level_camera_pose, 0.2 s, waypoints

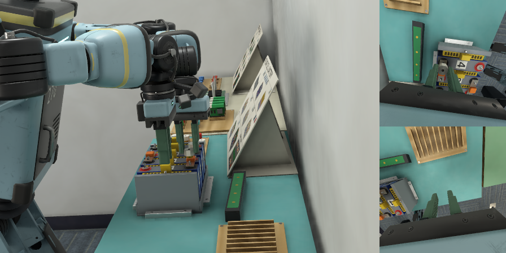R -81 364 1143, 0 100 -2, -9 -2 -100, 24. L -39 421 1367, 0 100 0, -98 0 19, 23. Base. Camera 572, -2 26 97, 100 9 0
R480591536500600498491498400024 L490605592500600500402500519023 B500500500

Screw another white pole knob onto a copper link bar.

R480591536500600499491499400024 L490608592500600500402501520018 B499500500
